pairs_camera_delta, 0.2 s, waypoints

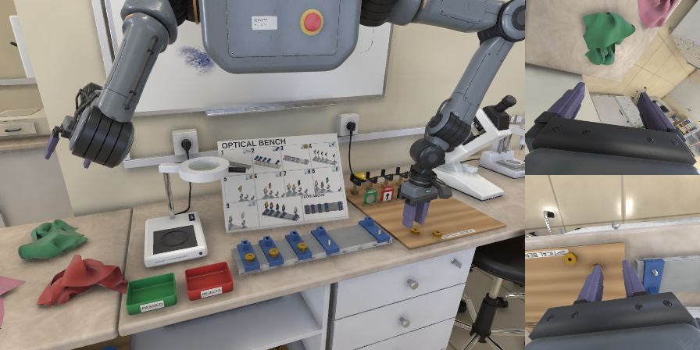R 443 135 923, 2 92 39, -92 17 -36, 36. L -577 -49 936, -55 80 25, -66 -23 -72, 94. Base. Camera 562, -2 -92 -39

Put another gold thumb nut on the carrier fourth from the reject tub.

R: position x=+49 y=-2 z=+11 rotation rx=-0.3 ry=-17.1 rz=-7.1 grip=+8 | L: position x=+0 y=+0 z=+0 | base forward=+0 left=+0 turn_left=+0.0
